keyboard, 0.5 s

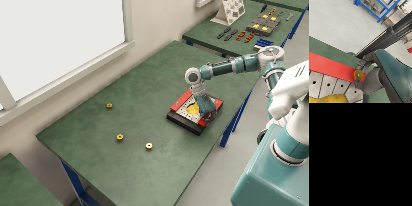R 268 781 727, 0 100 1, 66 0 -75, 22, tips 12 27 124, 24 63 125, 6 64 125, -10 40 61, -21 40 55. Base. Camera 1696, 2 69 72, 100 -2 0

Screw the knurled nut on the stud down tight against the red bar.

> a2 s1 e56 x19 thumb 3 4 -1 index 0 -2 0 middle 1 -2 -1 ring 0 1 -3 little -1 0 -2 B 0 0 0.1
